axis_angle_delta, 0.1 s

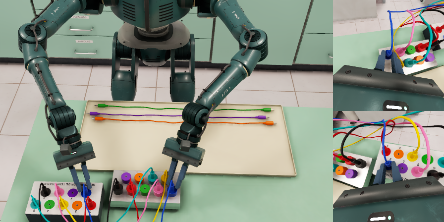R 719 -146 78, 59 30 -75, 44 -90 0, 18. L 700 116 88, 61 -26 -75, -40 -92 0, 18. Base. Camera 1361 128 1114, -68 -3 -74, -5 100 0

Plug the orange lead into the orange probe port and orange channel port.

right position: -2.0 -1.0 2.4; rotation: -0.76 0.39 0.52 3.5
left position: -2.1 0.9 2.5; rotation: 0.73 0.49 -0.47 3.3
base: 0.0 0.0 0.0
